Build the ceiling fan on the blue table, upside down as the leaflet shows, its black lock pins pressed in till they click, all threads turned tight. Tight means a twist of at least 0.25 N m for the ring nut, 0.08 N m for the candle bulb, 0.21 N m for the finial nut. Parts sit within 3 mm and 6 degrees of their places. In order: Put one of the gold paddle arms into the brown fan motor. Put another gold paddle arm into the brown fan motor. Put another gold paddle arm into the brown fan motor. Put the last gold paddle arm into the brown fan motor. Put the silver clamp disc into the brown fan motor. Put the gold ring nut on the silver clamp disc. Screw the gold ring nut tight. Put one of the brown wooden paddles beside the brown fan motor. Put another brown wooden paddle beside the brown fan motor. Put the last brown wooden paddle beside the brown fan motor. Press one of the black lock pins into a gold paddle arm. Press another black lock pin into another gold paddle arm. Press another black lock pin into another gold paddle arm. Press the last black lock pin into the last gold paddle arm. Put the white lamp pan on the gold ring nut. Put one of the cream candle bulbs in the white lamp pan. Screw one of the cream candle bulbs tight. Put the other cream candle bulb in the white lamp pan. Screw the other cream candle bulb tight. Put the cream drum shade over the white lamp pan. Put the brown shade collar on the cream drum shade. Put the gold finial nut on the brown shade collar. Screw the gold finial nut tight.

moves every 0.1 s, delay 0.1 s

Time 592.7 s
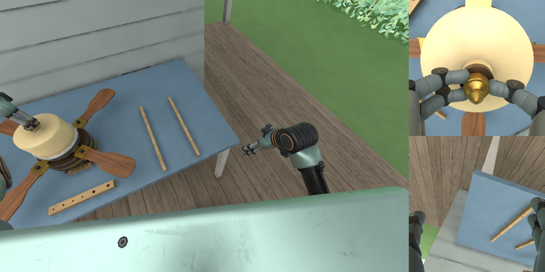C561 R556646330485587547429523433126t500425646i512574647m488574647e590625233 L335629336500600500409500542017t500519629i512484630m488485630e382584272

L502498498500523500500
L502497498500514500500
L502497498500505500500
hold
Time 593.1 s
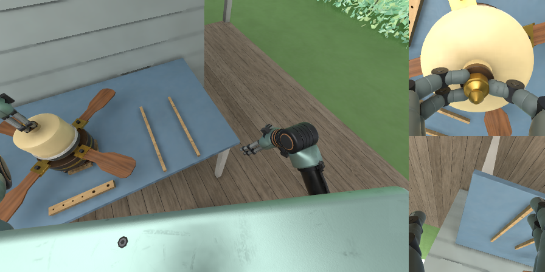C561 R556646330485587547429523433126t500425646i512574647m488574647e590625233 L335629335500600500421500561017t500519629i512484630m488485630e382584272

hold
Lt500491495i500508496m500508496
L502498498500499500500t500499500i500501500m500501500
L502498498500498500500t500501500i500499500m500499500
L502498499501494500500t500502500i500497500m500497500
L501498499501476500500t500503499i500496499m500496499
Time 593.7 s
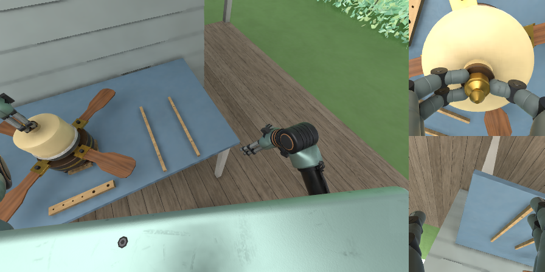C561 R555646330485587547429523433126t500425646i512574647m488574647e590625233 L335629336500600500418500558022t500522629i512483630m488483630e382584272

L501497498500457500500t500504500i500494500m500494500
L501497498500448500500t500504500
L501498499500446500500t500502500
L501499499500446500500t500499500
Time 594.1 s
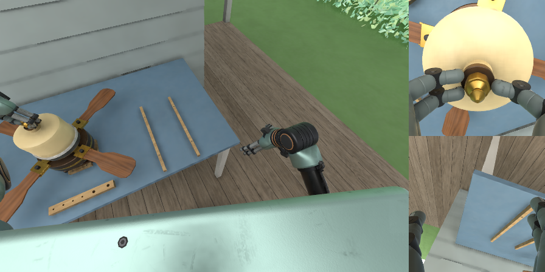C561 R555646330485587547429523433126t500425646i512574647m488574647e590625233 L335629335500600500400500500031t500525629i512478630m488478630e381584272

L502499499500447500500
L501499499500446500500m500499500
L501498499500447500500
L501498499500445500500
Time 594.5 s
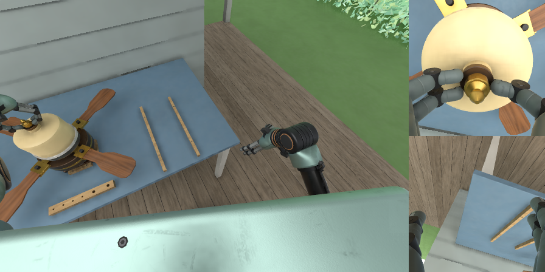C561 R555646330485587547429523433126t500425646i512574647m488574647e590625233 L335629336500600500439500421030t500524629i512477630m488477630e381584272

L501498499500446500500
L501499499500447500500
L502499498501447500500
L502499498501446500500
